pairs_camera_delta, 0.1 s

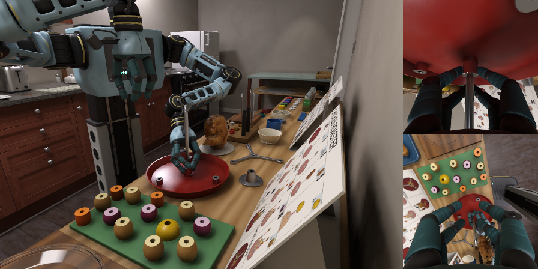R -154 -96 553, 2 94 34, -72 -22 66, 28, tips 19 -22 131, 19 22 131, -19 18 131, -19 -18 131. L -39 102 754, 25 91 -34, 94 -13 33, 19, tips 19 17 129, 19 -19 131, -19 -6 130, -19 3 131. Base. Camera 1197, -2 -94 -34

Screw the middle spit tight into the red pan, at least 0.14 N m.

R: position x=+0 y=-1 z=+1 grip=+1 thumb thumb_x=+0 thumb_y=+0 thumb_z=+0 index index_x=+0 index_y=+0 index_z=+0 middle middle_x=+0 middle_y=+0 middle_z=+0 ring ring_x=+0 ring_y=+0 ring_z=+0 | L: position x=-3 y=-1 z=+2 rotation rx=+0.2 ry=+6.6 rz=+2.4 grip=-15 thumb thumb_x=-1 thumb_y=-26 thumb_z=-14 index index_x=+0 index_y=+43 index_z=-29 middle middle_x=+0 middle_y=+38 middle_z=-33 ring ring_x=+0 ring_y=-39 ring_z=-35 | base forward=+0 left=+0 turn_left=+0.0
